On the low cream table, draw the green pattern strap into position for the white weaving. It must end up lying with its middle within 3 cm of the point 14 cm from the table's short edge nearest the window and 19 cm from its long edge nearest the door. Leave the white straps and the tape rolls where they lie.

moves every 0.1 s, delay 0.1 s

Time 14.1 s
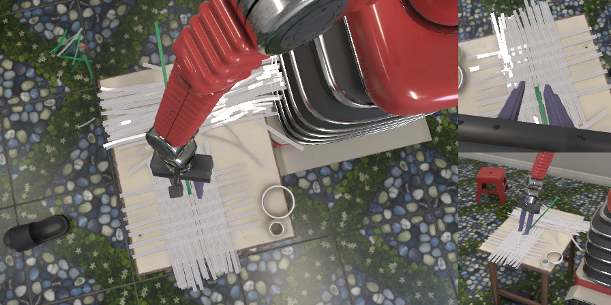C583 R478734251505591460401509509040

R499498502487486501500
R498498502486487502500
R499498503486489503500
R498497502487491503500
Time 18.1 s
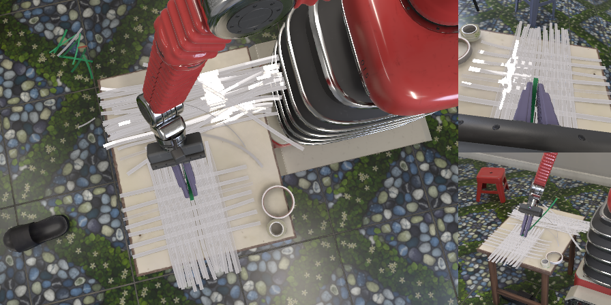C583 R478740249517573434403500475010

R515484456500499500500
R516483454
R516479453499498500500
R516477454
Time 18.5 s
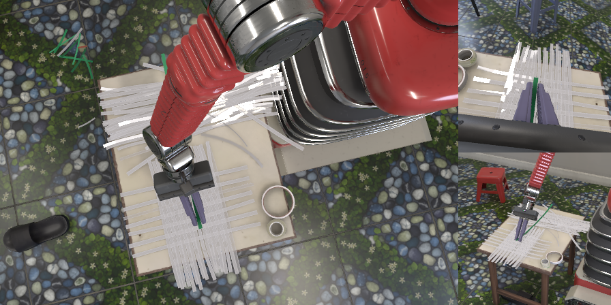C583 R484735233518574435403500474011

R515475455
R515475456500499500500
R514473457500498500500
R514471457
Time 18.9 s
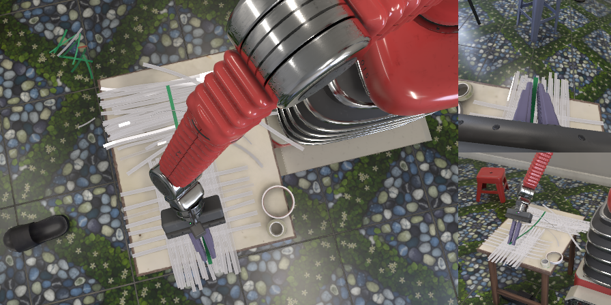C583 R491726213519573435404500472011

R514473457499499500500
R513483461499499500500
R507510478
R501536497
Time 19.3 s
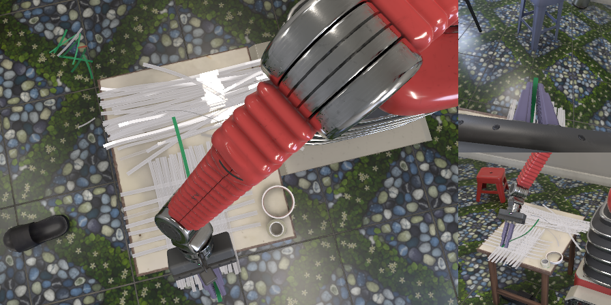C583 R497715194520573435405500470011

R499546507
R498541508500500500500
R499534506
R499526504
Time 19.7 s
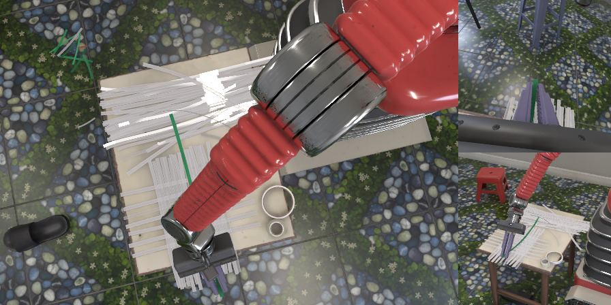C583 R497731193521573435405500469011

R500514502
R500504501
hold
hold
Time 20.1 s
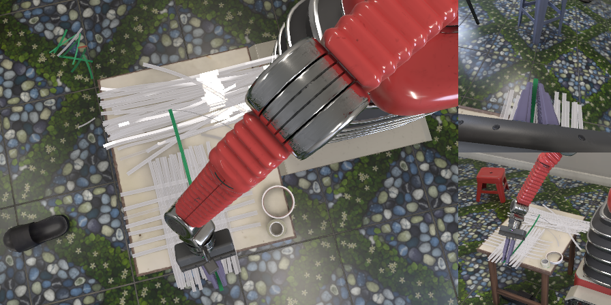C583 R497739194521573435405500470011

R500498500500500500524
hold
hold
hold
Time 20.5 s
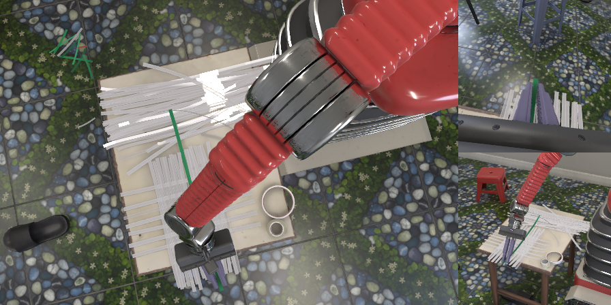C583 R497739194521573435405500470011

hold
hold
hold
hold
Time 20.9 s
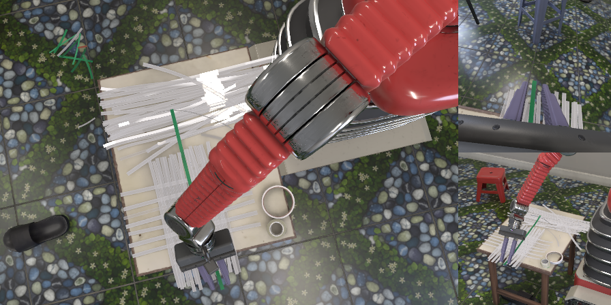C583 R497739194521573435405500470034

R500494501
R500483504
R500471508
R502463514
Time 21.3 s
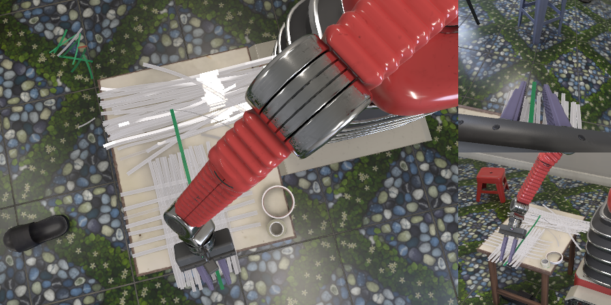C583 R497736194521573435405500470035

R506460520
R511461527
R512465529
R511471527
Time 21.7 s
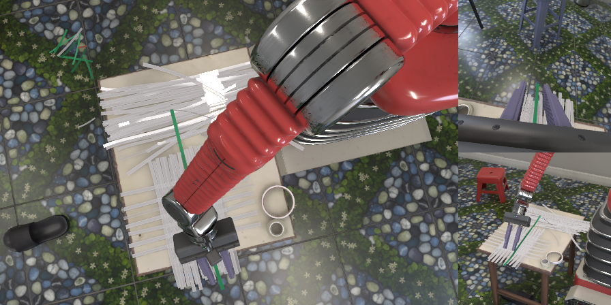C583 R499720203520573435405500470035

R509480520
R505490509
hold
R501499500
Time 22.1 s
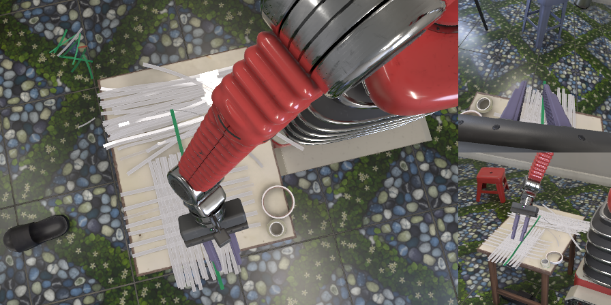C583 R503711211520573435405500470035

R501499501500500500500
hold
R500499500
hold
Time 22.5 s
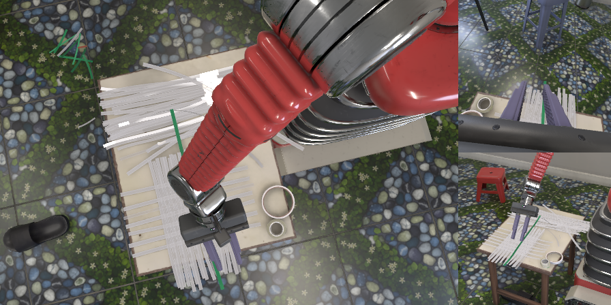C583 R503711211521573435405500470035

hold
hold
hold
hold
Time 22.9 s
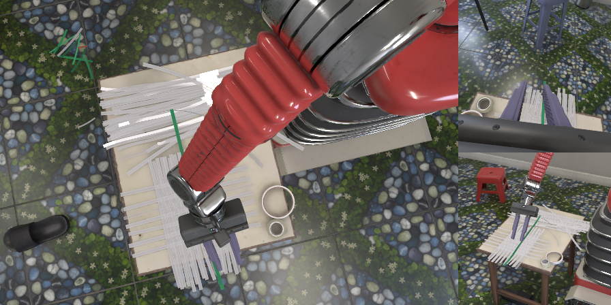C583 R503711211521573435405500470035

hold
hold
hold
hold
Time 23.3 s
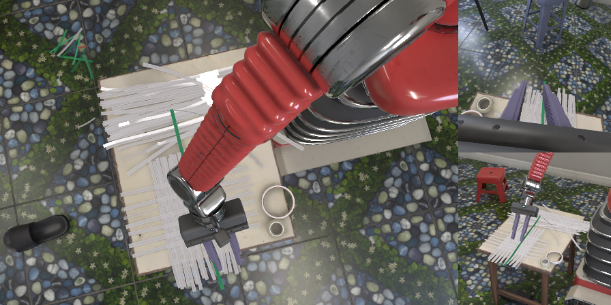C583 R503711211521573435405500470035

done
